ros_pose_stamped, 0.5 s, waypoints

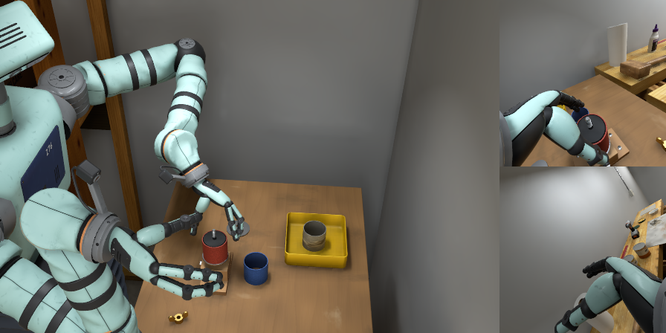R 475 -348 462, 92 38 -7, 37 -92 -13, 81, tips 13 -10 103, 18 89 104, 3 90 105. L 422 24 123, -3 -50 -87, -100 5 0, 80, tips 12 7 104, 20 -86 105, 5 -86 105. Base. Camera 578 -835 965, -7 79 -61, 100 9 -1
right_pose: {position: {x: 0.4748, y: -0.3477, z: 0.4616}, orientation: {x: -0.724, y: -0.097, z: -0.659, w: 0.177}}
right_gripper: {position: 0.0806}
right_thumb: {thumb_x: 0.0126, thumb_y: -0.0103, thumb_z: 0.1033}
right_index: {index_x: 0.0178, index_y: 0.0890, index_z: 0.1043}
right_middle: {middle_x: 0.0034, middle_y: 0.0896, middle_z: 0.1053}
left_pose: {position: {x: 0.4223, y: 0.0240, z: 0.1228}, orientation: {x: 0.664, y: -0.701, z: 0.176, w: 0.188}}
left_gripper: {position: 0.0802}
left_thumb: {thumb_x: 0.0123, thumb_y: 0.0069, thumb_z: 0.1038}
left_index: {index_x: 0.0198, index_y: -0.0858, index_z: 0.1054}
left_middle: {middle_x: 0.0054, middle_y: -0.0861, middle_z: 0.1052}
base: {forward: 0.0000, left: 0.0000, turn_left: 0.000}

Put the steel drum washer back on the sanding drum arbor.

right_pose: {position: {x: 0.4747, y: -0.3470, z: 0.4617}, orientation: {x: -0.725, y: -0.096, z: -0.659, w: 0.177}}
left_pose: {position: {x: 0.4565, y: 0.1689, z: 0.0406}, orientation: {x: 0.561, y: -0.828, z: 0.003, w: 0.000}}
left_gripper: {position: 0.0806}
left_thumb: {thumb_x: 0.0123, thumb_y: 0.0075, thumb_z: 0.1036}
left_index: {index_x: 0.0196, index_y: -0.0857, index_z: 0.1060}
left_middle: {middle_x: 0.0053, middle_y: -0.0865, middle_z: 0.1052}
base: {forward: 0.0000, left: 0.0001, turn_left: 0.000}
